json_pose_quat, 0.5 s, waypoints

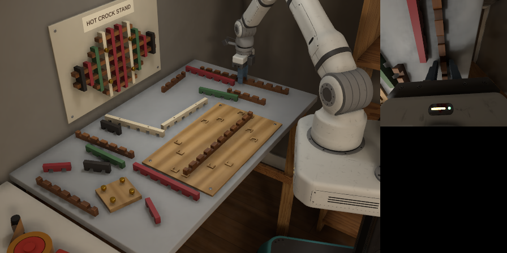R 393 -506 816, 0 -1 -100, -34 -94 1, 27. Base. Camera 238 1113 1671, 19 -81 -56, -98 -22 -2
{"arm": {"position": [0.393, -0.506, 0.816], "rotation": [0.005, 0.985, -0.170, 0.003], "gripper": 0.027}, "base": [0.000, 0.000, 0.000]}

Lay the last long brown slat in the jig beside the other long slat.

{"arm": {"position": [0.393, -0.506, 0.817], "gripper": 0.000}}
